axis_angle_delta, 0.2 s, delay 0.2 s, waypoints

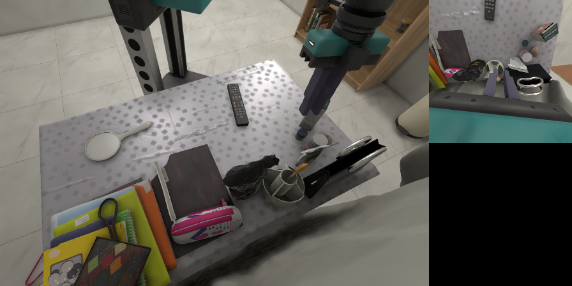R 617 -602 256, 4 -13 -99, 88 48 -3, 18. Camera 505 -976 608, -15 50 -85, 94 34 3

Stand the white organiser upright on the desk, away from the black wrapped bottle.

position: 1.4 -3.8 -4.0; rotation: -0.11 -0.10 -0.99 16.7
